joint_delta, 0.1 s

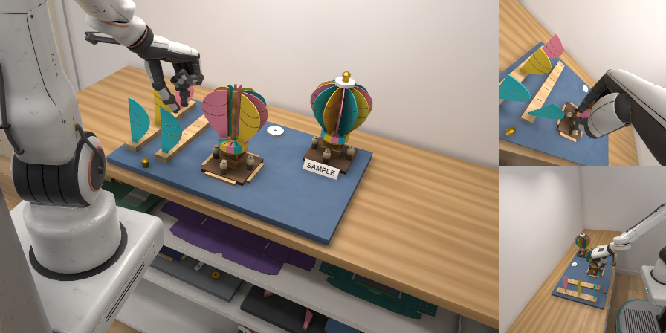R joints -15 -9 136 -67 43 56, 510 4 1067, -3 -26 -96, 96 -26 4, 1, tips 22 50 176, 23 83 178, 9 61 105, -14 57 94, -30 55 84. Torso joints 589. Base. Camera -405 -441 1613, 78 21 -59, 30 -95 5

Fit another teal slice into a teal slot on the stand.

R485526498498477529499t500500500i500500500m500500500r500500500l500500500 B500500500
